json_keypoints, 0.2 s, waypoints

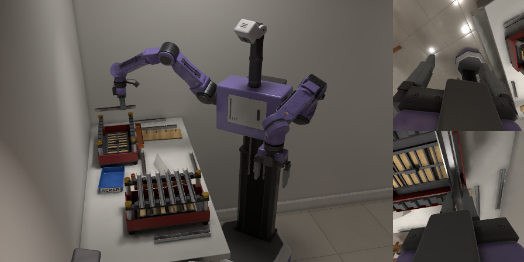R 214 -699 1075, -1 0 -100, -75 -66 1, 20. L 601 302 1161, 0 0 -100, 0 -100 0, 94. Base. Camera 1759 678 1975, -76 -45 -46, -50 86 -1
{"right": {"points": [215.0, -698.7, 1195.5, 228.7, -685.8, 1075.3, 198.9, -711.9, 1075.6]}, "left": {"points": [601.5, 301.9, 1281.4, 601.5, 245.0, 1161.4, 601.4, 359.0, 1161.4]}, "base": [0.0, 0.0, 0.000]}

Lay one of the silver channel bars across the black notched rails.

{"right": {"points": [239.7, -669.4, 1183.3, 246.3, -663.0, 1063.2, 230.9, -676.3, 1063.4]}, "left": {"points": [601.5, 300.6, 1282.1, 601.5, 243.6, 1162.1, 601.5, 357.6, 1162.1]}, "base": [-0.1, 0.0, 0.000]}
